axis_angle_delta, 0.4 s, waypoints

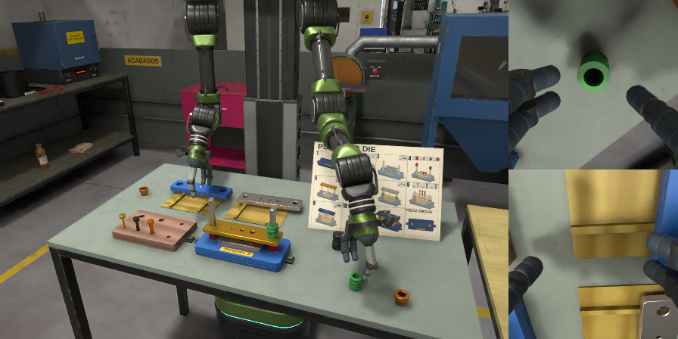R 462 -96 973, -1 0 -100, -100 0 1, 81, tips 0 -50 145, 12 49 147, -12 48 147. L 714 446 949, -3 -3 -100, 84 53 -4, 52, tips 0 36 146, 12 -34 146, -12 -34 147. Base. Camera 1504 453 1540, -87 -29 -40, -31 95 -2

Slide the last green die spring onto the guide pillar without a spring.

right position: 0.0 0.0 0.0; rotation: 0.94 -0.34 0.01 0.1; gripper: 8.1; thumb: 0.0 0.0 0.0; index: 0.0 0.0 0.0; middle: 0.0 -0.1 0.0
left position: 0.0 0.0 -2.2; rotation: 0.52 0.36 0.78 0.7; gripper: 4.1; thumb: 0.0 -0.7 0.0; index: 0.0 0.6 0.0; middle: 0.0 0.6 0.0
base: 0.0 0.0 0.0
